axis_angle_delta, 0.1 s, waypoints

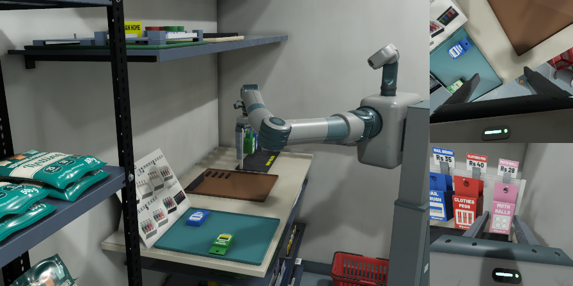R 899 -278 136, 91 42 1, 42 -91 0, 72. L 443 460 267, 0 0 -100, 0 -100 0, 128. Base. Camera -652 1823 788, 67 -70 -26, -73 -69 -2

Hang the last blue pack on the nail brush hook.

right position: -2.4 -1.1 0.1; rotation: 0.00 0.99 -0.17 0.6
left position: 0.8 1.9 -1.6; rotation: 0.52 -0.85 0.04 0.1; gripper: 8.8
base: 0.0 0.0 0.0
